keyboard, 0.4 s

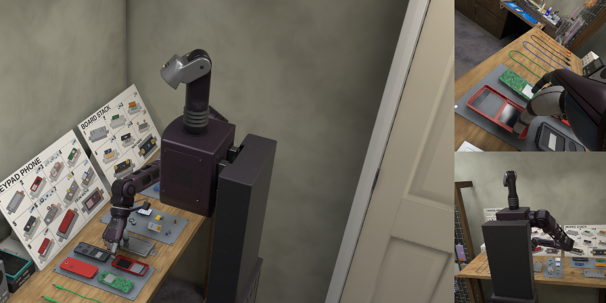R -229 1162 1212, 17 98 -6, -34 0 -94, 39, tips 12 4 102, 13 75 99, 5 36 62, -9 34 56, -18 33 50. Base. Camera 2077, 5 53 85, 100 -9 0

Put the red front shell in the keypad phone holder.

> d17 f16 s1 k1 l2 x1 thumb 0 2 -3 index 0 -1 -1
